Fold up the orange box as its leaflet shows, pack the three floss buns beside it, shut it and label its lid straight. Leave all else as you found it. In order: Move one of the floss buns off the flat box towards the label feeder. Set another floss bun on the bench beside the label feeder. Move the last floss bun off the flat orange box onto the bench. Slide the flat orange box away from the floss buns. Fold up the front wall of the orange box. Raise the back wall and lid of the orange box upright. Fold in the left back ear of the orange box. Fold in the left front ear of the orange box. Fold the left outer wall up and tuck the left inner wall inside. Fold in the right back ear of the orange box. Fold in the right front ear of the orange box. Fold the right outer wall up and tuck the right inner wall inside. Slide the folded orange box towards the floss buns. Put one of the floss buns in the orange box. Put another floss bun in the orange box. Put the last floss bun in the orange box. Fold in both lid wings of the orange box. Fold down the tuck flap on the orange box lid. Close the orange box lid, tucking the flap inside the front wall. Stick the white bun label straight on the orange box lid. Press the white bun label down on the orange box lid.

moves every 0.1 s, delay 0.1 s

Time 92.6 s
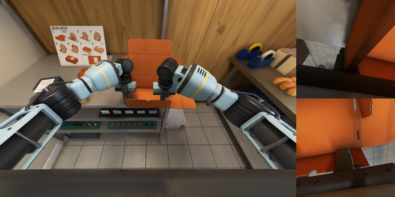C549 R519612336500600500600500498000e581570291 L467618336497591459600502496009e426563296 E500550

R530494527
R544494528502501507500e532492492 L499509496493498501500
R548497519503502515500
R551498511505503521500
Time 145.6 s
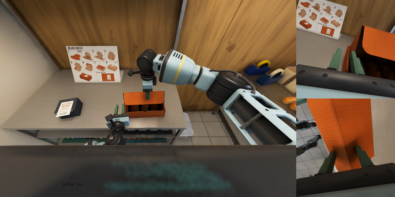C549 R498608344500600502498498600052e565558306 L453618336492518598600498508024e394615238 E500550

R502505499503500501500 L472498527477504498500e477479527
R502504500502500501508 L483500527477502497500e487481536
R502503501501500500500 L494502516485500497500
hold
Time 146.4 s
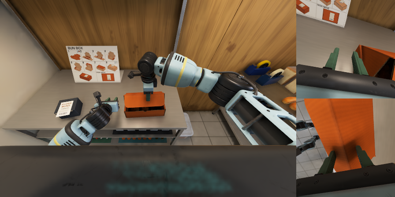C549 R498609343500600505497495600053e567559305 L444617346497546589600497505035e388608249 E500550

hold
hold
R500501501
hold
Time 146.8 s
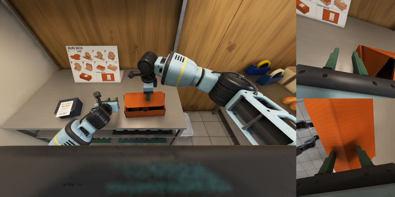C549 R498608343500600504497496600053e567559305 L444617346497546589600497505035e388608249 E500550

L499501502499500500510
R500503501502500500500 L495502513489500498500e503496515
R501505501503499500500 L490503525478501496500e512496529
R501507501504499500500 L489503531473501495500e523498537
R502508500504499500500 L494507532471502494513e529495543
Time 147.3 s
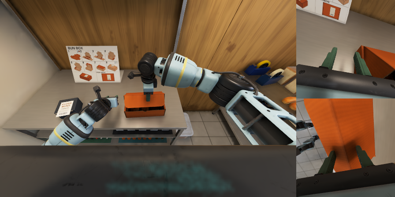C549 R498609343499600507496493600053e568560305 L442618353499563578600495505045e393607259 E500550

R501505499504499500500 L502508533471503494500e530485550
R502503500 L508509534473503494516
R501503501502500500500 L513511529477502495500
R501502501 L515512524481502496500
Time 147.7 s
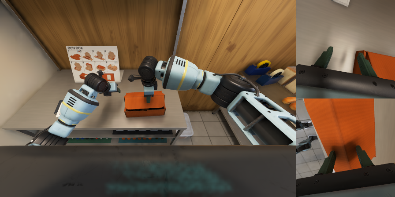C549 R499611342499599511495489599053e570560305 L443622367508588546599489504074e406599280 E500550

L516511523483502496500
L518511522484502496512
L524513517486502497500
L529513512488501497509
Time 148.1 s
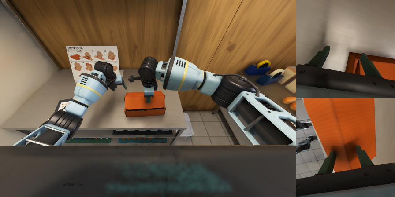C549 R499611342499599512495488599053e570560305 L451626377514596522599484504086e421587294 E500550

L535513506491501498500
L543513500494501500510
L547515495495500500500
L549514495496500500500
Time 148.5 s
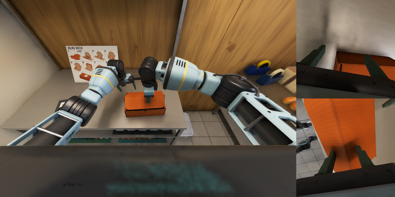C549 R499611342499599512495488599053e570560305 L470633378517598509598483505105e438579300 E500550

L536510496497500500500
L516504498
L501502500500500500500
hold
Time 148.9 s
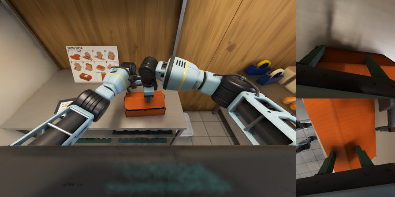C549 R499611342499599512495488599053e570560305 L479635377517598506598483505105e446574301 E500550

hold
R500501501500500500500
hold
L500501501
hold
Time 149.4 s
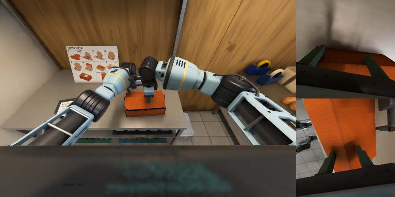C549 R499611342499599511495488599053e570560305 L479636377517598506598483505105e446574301 E500550

hold
hold
hold
L498500496500499500500
R500502502502500500491 L495499492500498500500
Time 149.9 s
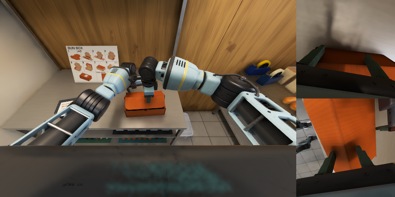C549 R499611342499599512495488599053e570560305 L479635377517598506598483505105e445576300 E500550

R499509506512499501500 L495500493
R497516509523498501500 L498500497
R499520504525499502500
R500521497522499502505
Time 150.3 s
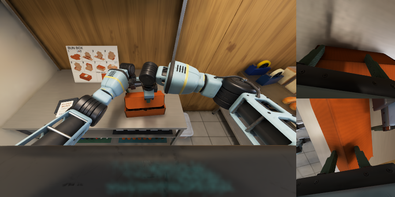C549 R498615344498595532493468594045e574564304 L478635375517598507598483507105e442580299 E500550

R500521493516500502500
R500519492509500501519
R501514490493500499500
R501510488478500498504
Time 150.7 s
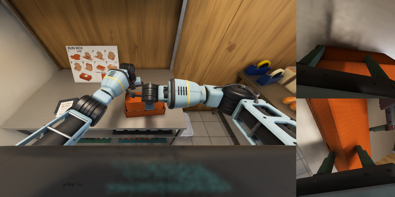C549 R498623341497588548494452587064e576568302 L478635375517598507598483507105e442580299 E500550

R501512489477500498500
R500518490484500499494
R500521492488500499500
R500518495490500499500
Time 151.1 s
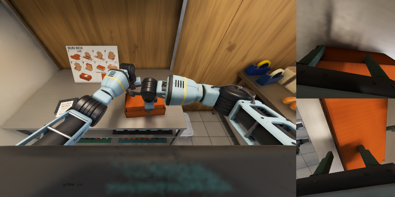C549 R499629337499598522493478597068e573570302 L478636375517598506598483507105e442580299 E500550

R500511498494500500500
hold
hold
hold
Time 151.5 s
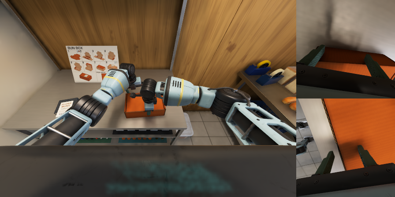C549 R499632336499599515493485599062e572572301 L478635375517598506598483507105e442580299 E500550

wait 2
R501479499e502486504 L497478502500501500500
R501459498 L492458502501504501500
R504453498500501500500 L481452495504513503500
R509464497499501499493 L472465483505522506500
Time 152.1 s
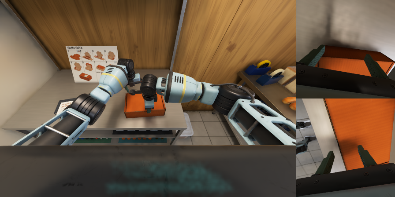C549 R499619335499599515493485599062e573565303 L474621375515598508599485498105e437579300 E500550

R523471500500502500500 L465464477506528507500e455512493
R541480501500503501490 L463460475506531507496e451503494
R555488501500505501500 L459465473507531509500e443495491
R559490502501505501495 L457472471509528510489e435488487
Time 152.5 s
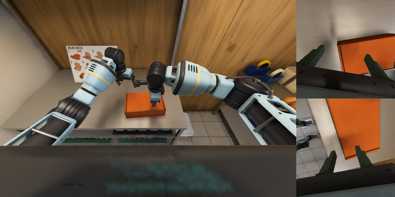C549 R515609335499599516498484599050e588560300 L458606364508599514590499456101e416581296 E500550

R559489502501505501500 L453486468510522512500e427484478
R559490501500505500495 L449503464512515513492e429492467
R559489502500505500500 L447512463514511514500e436500457
R558489502501505501500 L447514463514510514492
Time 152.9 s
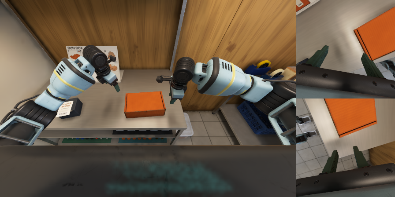C549 R537605335499599517504483598040e609557290 L440603352497596529576521438086e387578283 E500550

R544493501501504500500 L448513463514510514500
R520497500500502500500 L448512463514510515492
L448511464515510514500
L447511465515510514492
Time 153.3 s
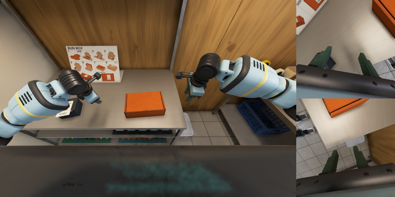C549 R552603336498598518509483598040e617556284 L415609334483583554556553436070e364573258 E500550

L448510464515510515500
L450510463515510515492
L453509465514510514500
L458507469512509512500
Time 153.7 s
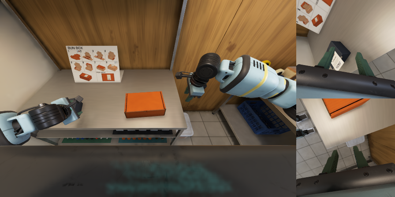C549 R552603336498598518509483598040e617556284 L396613321477566571536574443054e352551232 E500550

L462507472511508511492
L462507472511508511500
L462507472512508511500
L470505476510507509500
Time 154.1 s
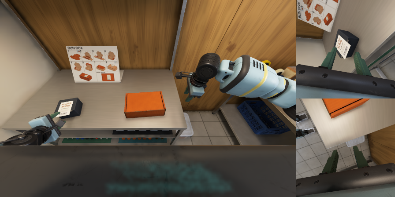C549 R552603336498598518509483598040e617556284 L379616308477550584517587453046e352534224 E500550

L486502488
hold
hold
hold
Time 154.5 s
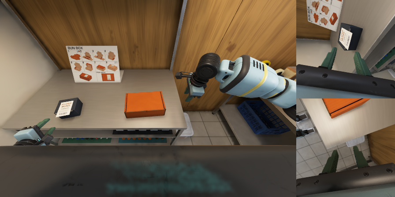C549 R552603336498598518509483598040e617556284 L374617303478543588511590459046e352532224 E500550

R500500500 L500500500
hold
hold
R500500500
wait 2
L495511518
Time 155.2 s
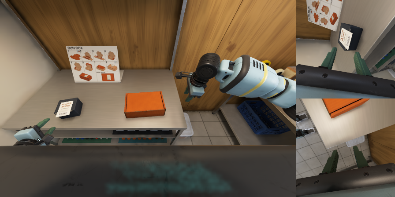C549 R552603336499598518509483598040e617556284 L374617303478543588511591459046e352532224 E500550

L489521535
L488525541500501500500
L489522538500501500494
L491517532
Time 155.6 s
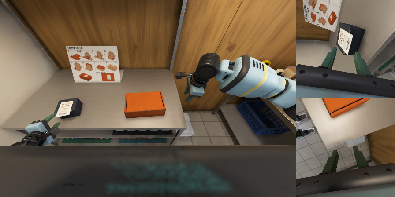C549 R552603336499598518509483598040e617556284 L370626317479542588510591459046e351547228 E500550

L493512525500500500477
R500500500 L496506514
L499500505500500500474
hold
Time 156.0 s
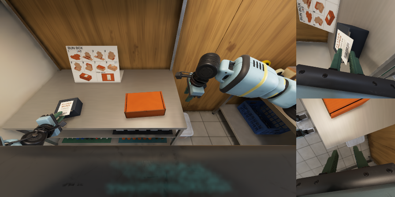C549 R552603336499598518509483598040e617556284 L367630326479542588510591459013e352553230 E500550

L500499500
L500501499
hold
hold
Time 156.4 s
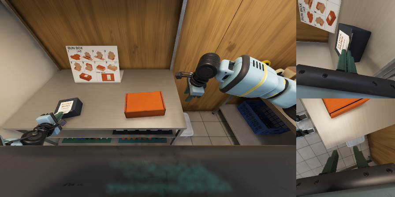C549 R552603336499598518509483598040e617556284 L367629327479542588510591460000e352552230 E500550

L500492500
L499483502
L499478503
L499479502
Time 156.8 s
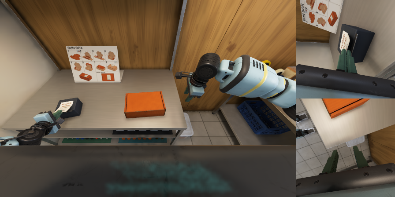C549 R552603336499598518509483598040e617556284 L367624327479542588510591459000e351548229 E500550

L500478503
L499478503
L501478495
L504477486
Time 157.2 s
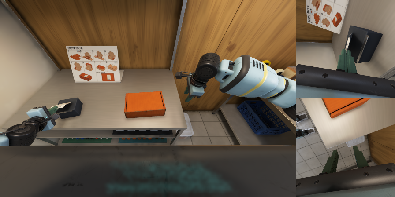C549 R552603336499598518509483598040e617556284 L367615327479542588510591459000e351541227 E500550

L506476476e503472486
L507477473
L505485482
hold
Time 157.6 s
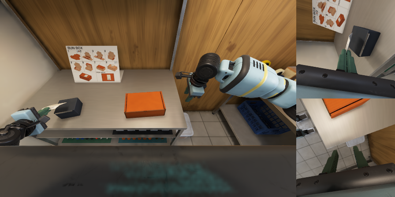C549 R552602336498598518509483598040e617556284 L369605318479542588510591459000e352529221 E500550

L500501500
hold
R497501502500500500497 L503500501
R486510515497497503500 L522500508
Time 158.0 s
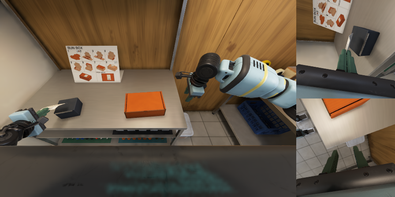C549 R551603336498598518509483598037e616556284 L370606317479542588510591459000e352529221 E500550

R473519529494493506500 L543500517500501500500
R466524536492491508500 L553501522
R464524536492491508496 L554500522500501500500
R465523535493492508500e455509522 L554499520500502500500
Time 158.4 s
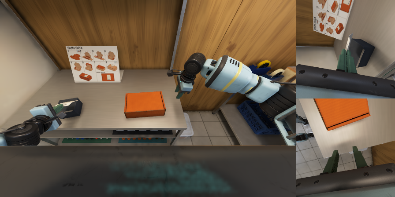C549 R536613351485599504498495600033e602561293 L393606326480543588509590458000e351547229 E500550

R468521532494492508500e454507520 L554499520
R480513521496495505500 L554499520500502500500
L554501520500502500500
L555499520e530549541
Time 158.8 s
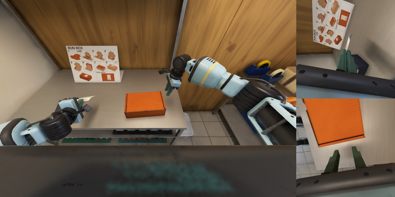C549 R530618359479598498492500600033e589563299 L414605334483543589508590458000e359571244 E500550

L555500520500502500500e535544543
R500501500 L555499521e539539541
L554501520500502500500e543534539
L553498520e545526537
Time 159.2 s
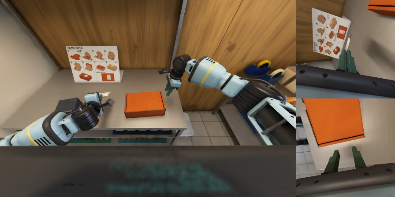C549 R529617359479598499492499600033e589563299 L440605344485542589506591458000e375589262 E500550

L553501519500502500500e546521535
L554499520e547516533
L554499520500502500500
L553499520500502500500
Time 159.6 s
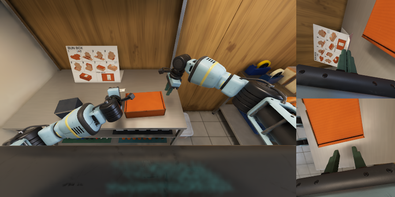C549 R529618359479598499492499600033e589563299 L460605351486542590505591458000e396596276 E500550

L553500519
L554499520500502500500
L554500519
L551500515500502499500e545495517
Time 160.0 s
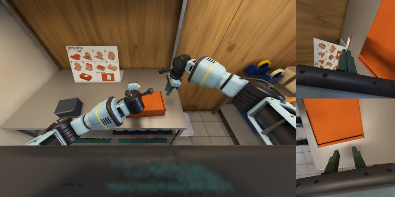C549 R529618359479598499492500600033e589563299 L483605360488542590504591458000e418598286 E500550

L545502507500502499500
L530507486
L515511466500501500500
L505509471
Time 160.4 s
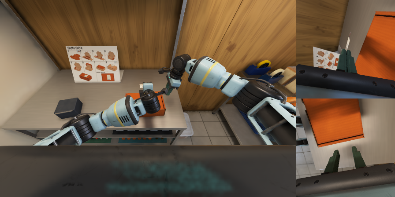C549 R529618359479598499492500600033e589563299 L497607354490542590504591458000e429599286 E500550

hold
L500501500
hold
hold
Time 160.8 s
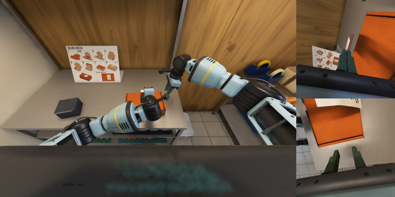C549 R529618359479598499492500600033e589563299 L497608352490542590504591458000e429600285 E500550

hold
hold
L500500500
hold
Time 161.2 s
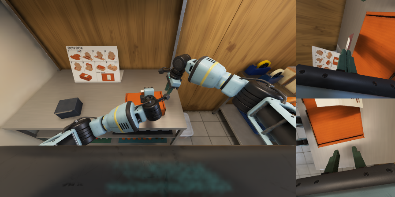C549 R530618359479598499492500600033e589563299 L497608352490542590504591458000e429600285 E500550

hold
R492502500 L502508498500501500500
R484505500 L505516495500502500500
R480507500 L504518491
